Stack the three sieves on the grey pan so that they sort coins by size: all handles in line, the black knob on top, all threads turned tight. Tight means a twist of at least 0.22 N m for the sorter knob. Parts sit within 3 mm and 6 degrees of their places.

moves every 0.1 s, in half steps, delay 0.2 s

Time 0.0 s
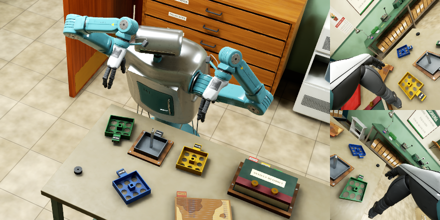C543 R474824633500600500450500414096t515488623i521606624m504606625e427801689 L565815584500600500550500586096t515512623i521394624m504394625e622824609

hold
R500496500 L500496500
R501490503e500498496 L501490503e501490503
R503480504e502492492 L503480504e502482505
R503472504e505484496 L503470504e502472505
R501464503499500502500e506476501 L501464503499500502500e501466507
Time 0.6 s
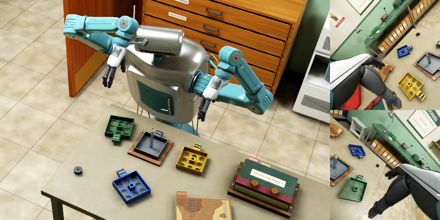C543 R475822634500600500450500414096t515488623i521606624m504606625e427801688 L565814584500600500550500586096t515512623i521394624m504394625e622823609

R499456502e508472502 L499456502e497460505
R502448501e510468503 L502448501e494456504
R502448501e511464505 L502448501e493454505
R500456500e508466506 L502456501498500499500e496456507
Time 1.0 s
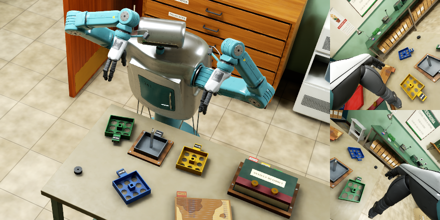C543 R475813634499600500450499413096t515488623i521606624m504606625e429796688 L565805585499600500550501586096t515512623i521394624m504394625e622815611

R500460500e507468508 L500460500e499460506
R500458500498500499500e507468508 L500460500e497460505
R500460500e507468508 L500462500e497462505
R500464500e507468508 L499464502e499464506
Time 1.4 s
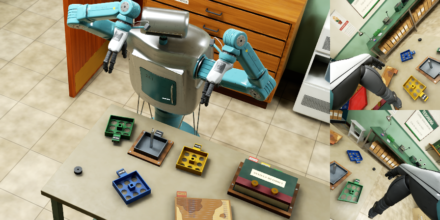C543 R475803635499600500450499414096t515488623i521606624m504606625e431788689 L566795585499600499550501586096t515512623i521394624m504394625e621806612

R500464500e508468506 L500464500e497464505
R500464500e508468506 L500462500e497462505
R500460500e509466505 L500458500e496460507
R500460500e509466505 L500458500e497460505
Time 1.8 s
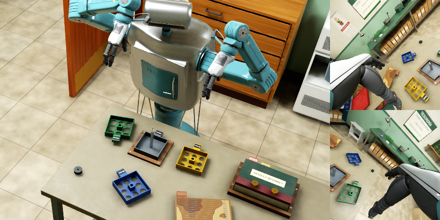C543 R475795635500600499450499413096t515488623i521606624m504606625e432781691 L566786585499600499550501586096t515512623i521394624m504394625e620798613

R500458500e510464507 L500458500e497458505
R500460500e510464507 L498462499e497460505
R501458498e511464505 L498460499e496460507
R499460497e509466505 L501460498e497460505
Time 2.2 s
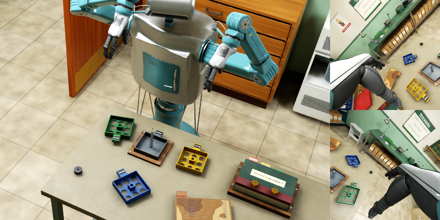C543 R475786635500600499450499413096t515488623i521606624m504606625e434774692 L566777585499600499550501586096t515512623i521394624m504394625e619789615

R498460499e509466505 L501460498e497460505
R500460500e509466505 L498460499e495460506
R500462500e509468505 L498462499e495462504
R498462499e507468504 L500462500e497462505
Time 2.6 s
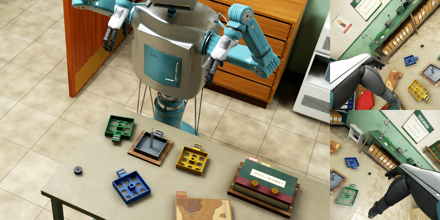C543 R475777634500600499450499413096t515488623i521606624m504606625e436766694 L566769585499600499550501586096t515512623i521394624m504394625e619780616

R498460499e509466505 L500460500e497460505
R500462500e509466505 L500462500500500500500e495462504
R501464498e508470502 L499464497e495464504
R499464497e509470500 L499464497e495462504
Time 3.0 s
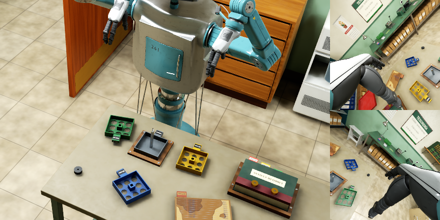C543 R475769634500600499450499413096t515488623i521606624m504606625e438759695 L565760585499600499550501586096t515512623i521394624m504394625e618772617

R498464499502500501500e509470500 L499462497e495462504
R498464499e507472499 L498464499e497462505
R499468497e505474498 L498470499501500498500e502464505
R499478497e502482496 L499478497e502472505
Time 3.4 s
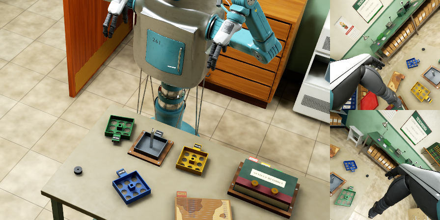C543 R475761634499600500450500413096t515488623i521606624m504606625e440752695 L565752585499600499551501586096t515512623i521394624m504394625e617764618

R499488497e503496495 L499488497e501482503
R499498497501500498500e500506496
Re502504496
hold
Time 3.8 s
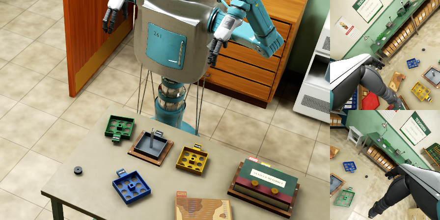C543 R475757633500600500450500413096t515488623i521606624m504606625e441749694 L565749584500600500550500586096t515512623i521394624m504394625e617758619

R501496503
hold
L498502499
L498512499502500501500
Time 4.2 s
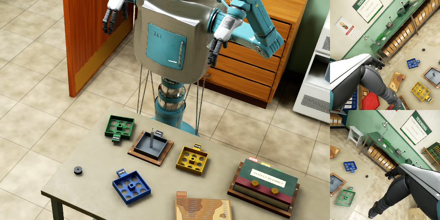C543 R475757633500600500450501413096t515488623i521606624m504606625e441749694 L565748584500600500550500586096t515512623i521394624m504394625e617758619

L499530497502498501500e525508508
L496562494499496502500e546522515
L496590491499496502500t500497501i500503501m500503500e550542512
L492604489502496501500t500492501i500508501m500509500e543552508
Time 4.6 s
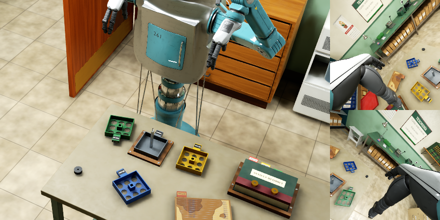C543 R474757633500600500450501413096t515488623i521606624m504606625e441749694 L564753584500600500550500587096t515512623i521394624m504394625e619759620

L490606488502496501500t500496501i500505501m500501500e539548511
L490606488500496500500t500489502i500506501m500504500
L490608488500496500500t500498500i500502500m500503500
L491608487500496500500t500496500i500504500m500505500
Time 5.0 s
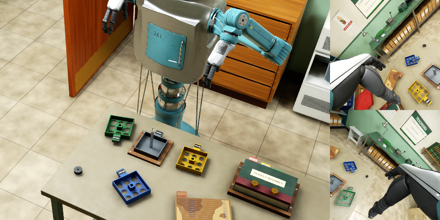C543 R474757633500600500450501413096t515488623i521606624m504606625e441749694 L563775581500600500547500588092t515506624i521401626m504398625e629769622

L491606487500494500500t500499499m500505500
L490606488t500493501i500504501
L490606488499496502500t500481501i500512501m500507500
L492608489500494500500t500497500i500501500m500501500
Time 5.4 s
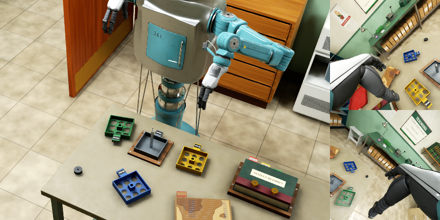C543 R474757633500600500450501413096t515488623i521606624m504606625e441749694 L561799579500600500543500590081t515501625i521405626m504404625e634777624

L490606488500494500500t500493500i500504500m500503500
L491606487t500511499i500493499m500498500e500520500
L491608487500496500500t500509499
L491606487499494502500
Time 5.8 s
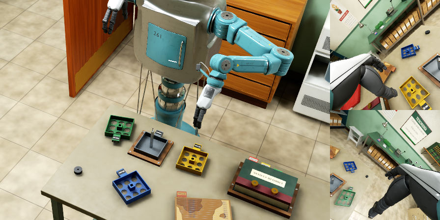C543 R474757633500600500450500413096t515488623i521606624m504606625e441749694 L559822576500600500540500592067t515491625i521411626m504408625e636784625

L490606488
L490606488500496500500
L490606488500494500500
L492604489
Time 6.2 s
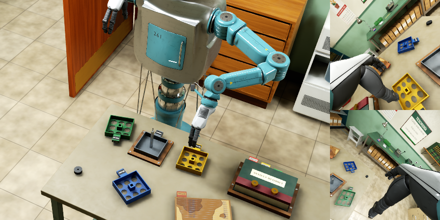C543 R475757633500600500450500413096t515488623i521606624m504606625e441749694 L557845573499600500538500593080t515501625i521406626m504406625e634789624

L493596492500496500500e476530490
L496568495
L497538496
L499518497
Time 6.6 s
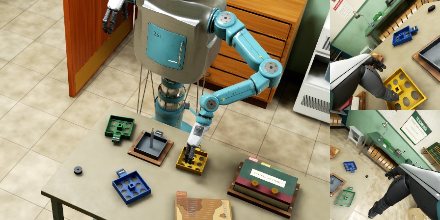C543 R475757633500600500450500413096t515488623i521606624m504606625e441749694 L555867571500600501534499594080t515501624i521406626m504406625e629797622

L500506500
hold
L500500500
hold
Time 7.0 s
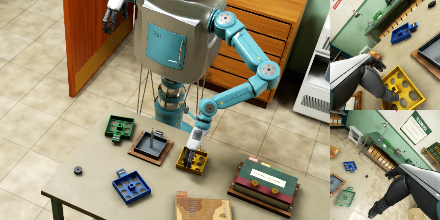C543 R475757633500600500450500413096t515488623i521606624m504606625e441749694 L555870571499600501534499594080t515501624i521406626m504406625e628799621

hold
L502514496498500499500
L505530496t500499500i500501500m500501500
L504536497t500497500
L501530498t500498500m500502500
L500520500t500497500i500501500
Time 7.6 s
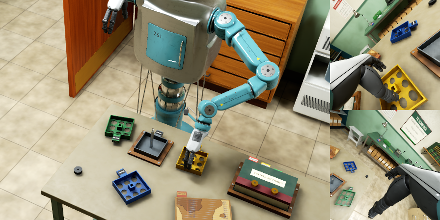C543 R474757633500600500450500413096t515488623i521606624m504606625e441749694 L555874570500600500534500594080t515501624i521406626m504406625e627800621

L499510502t500489501i500507501m500504500
L500504500t500496500i500504500m500505500
Lt500493500i500508500m500509500
Lt500504499i500508499m500510500
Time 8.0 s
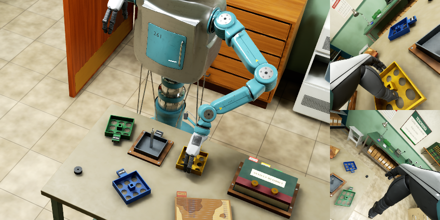C543 R474757633500600500450500413096t515488623i521606624m504606625e441749694 L555878570500600500534500594073t515496625i521408626m504408625e626802621

Lt500502500i500504500m500501500
Lt500488500m500501500
Lt501473498i500506500m500503499
Lt502467495i500513499m500508498
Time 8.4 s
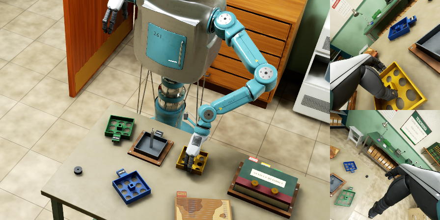C543 R474757633500600500450500413096t515488623i521606624m504606625e441749694 L555878570500600500534500594064t515496624i521416626m504416626e626802621

L500498500t502472495i499516499m500511498
L499484502t502471494i499521497m500516497
L495464502
L476434508i500520498m500515498
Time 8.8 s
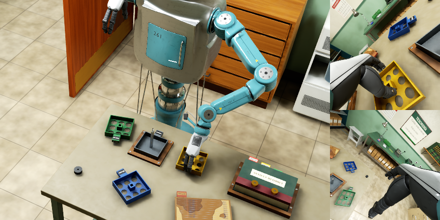C543 R475757633500600500450500413096t515488623i521606624m504606625e441749694 L555878570500600500534500594060t516489625i521414626m504413625e626802621

L455408518500502500500t501469494i500518498m500513498e489470486
L426396532500504500500e470470476
L405396541500506500500e447476468
L394406545500506500500t501470495i500517499m501512498e431478465
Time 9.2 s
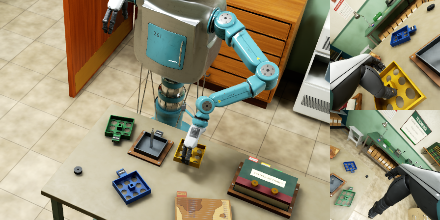C543 R475757633500600500450500413096t515488623i521606624m504606625e441749694 L550865572500600500535501594060t516490625i521416625m504415625e626798620

L392422544501506498500
L395454543501508498500t500472495i500516498
L401482539502506501500i500516498
L426500530502504501500
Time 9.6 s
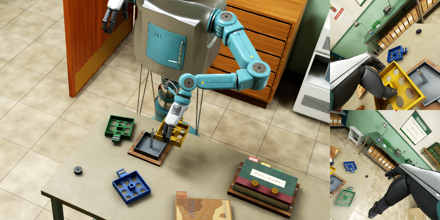C543 R475757633500600500450500413096t515488623i521606624m504606625e441749694 L529845581500600499539501592060t516490625i521415626m504415625e612794613

L454506519
L479508510i499515499m500511498
L494510504499502502500
L500508500
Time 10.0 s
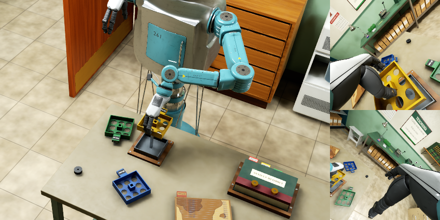C543 R474757633500600500450500413096t515488623i521606624m504606625e441749694 L512844588500600500542500591060t515491624i521416625m505415625e597795610

L501506498500500500500t502473496
hold
hold
hold
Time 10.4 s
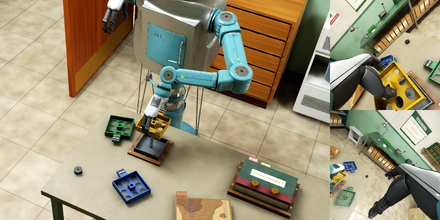C543 R475757633500600500450500413096t515488623i521606624m504606625e441749694 L512845588499600500542500591060t515490624i521415625m504415625e596796610

L499502502499500497500
L498508504497500496500
L499516502
L499524502498500499500
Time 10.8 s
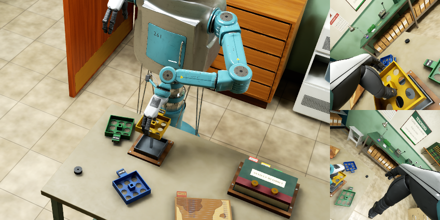C543 R475757633500600500450500413096t515488623i521606624m504606625e441749694 L511846589501600499542500591060t515490624i521415625m504415625e596796610

L500526500e499506502
L500530500e499506502
L500540500t501472495m500512498
L499550502
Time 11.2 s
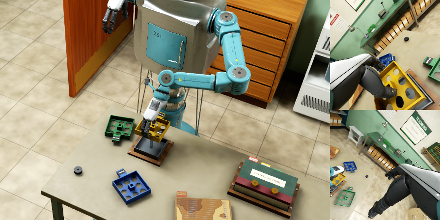C543 R475757633500600500450500413096t515488623i521606624m504606625e441749694 L511851589501600498542501591060t516490624i521415625m504415625e595798610

L500554500
L500556500
L500556500
L500552500
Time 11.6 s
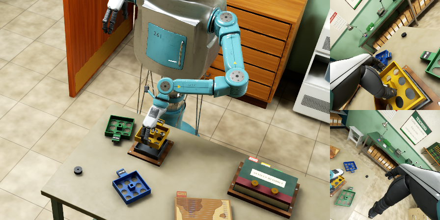C543 R475757633500600500450500413096t515488623i521606624m504606625e441749694 L512862589501600498542501591060t515490624i521415625m504415625e595802611

L500536500
L500518500
hold
hold
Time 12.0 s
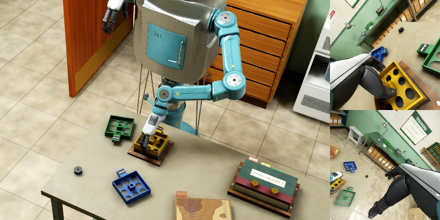C543 R474757633500600500450500413096t515488623i521606624m504606625e441749694 L512871589501600498542501591060t515490624i521415625m504415625e594808613

hold
Lt501486499i500508500m500506499
Lt500499500i500500501m500501500
Lt500501500i500499500m500499500
Lt500501500i500499500m500498500
Lt500501500i500498500m500498500
Lt500502500i500497500m500497500
Lt500508500i500493500m500494500
Lt500507500i500495500m500496500
